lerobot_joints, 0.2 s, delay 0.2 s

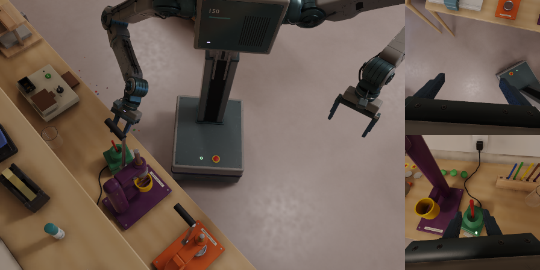R joints -31 36 132 -7 -69 59, 381 -424 246, 61 -36 -71, -51 -86 1, 41. L joints -3 118 134 -85 52 12, 440 381 549, 35 -7 -93, -56 -81 -15, 110. Torso joints 898. Camera 1004 -159 1575, -43 5 -90, -3 100 7
{"right_j1.pos": -30.6, "right_j2.pos": 35.9, "right_j3.pos": 131.6, "right_j4.pos": -7.1, "right_j5.pos": -68.9, "right_j6.pos": 59.0, "right_grip.pos": 37, "left_j1.pos": -2.8, "left_j2.pos": 117.6, "left_j3.pos": 134.0, "left_j4.pos": -84.5, "left_j5.pos": 51.7, "left_j6.pos": 11.9, "left_grip.pos": 100, "t1.pos": 897.8}

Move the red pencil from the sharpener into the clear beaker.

{"right_j1.pos": -27.7, "right_j2.pos": 33.2, "right_j3.pos": 125.0, "right_j4.pos": -7.2, "right_j5.pos": -64.3, "right_j6.pos": 56.3, "right_grip.pos": 37, "left_j1.pos": -2.7, "left_j2.pos": 117.4, "left_j3.pos": 134.1, "left_j4.pos": -84.6, "left_j5.pos": 51.8, "left_j6.pos": 11.9, "left_grip.pos": 100, "t1.pos": 897.9}
